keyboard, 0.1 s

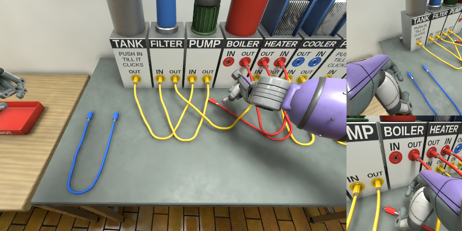R 193 428 429, -43 85 31, 59 0 80, 16, tips 17 25 106, 17 69 107, 6 44 74, -10 41 66. L -397 308 278, 41 87 -26, -18 -20 -96, 16, tips 17 -25 107, 17 -69 108, 6 -43 75, -10 -40 66. Base. Head 0 52. Camera 500, 0 79 62, 100 0 0

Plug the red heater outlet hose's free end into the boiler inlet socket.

R> a2 f11 w1
